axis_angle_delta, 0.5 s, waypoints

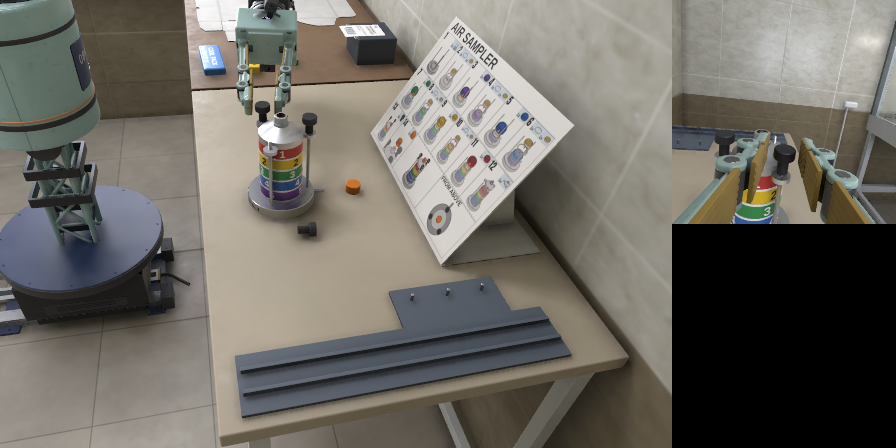R 528 -529 179, -17 -97 -15, -99 17 0, 38. Base. Camera 430 -1359 632, 22 72 -66, 97 -23 7

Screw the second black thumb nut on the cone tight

position: -0.2 -0.5 0.8; rotation: 0.98 -0.17 -0.01 33.3
base: 0.0 0.0 0.0
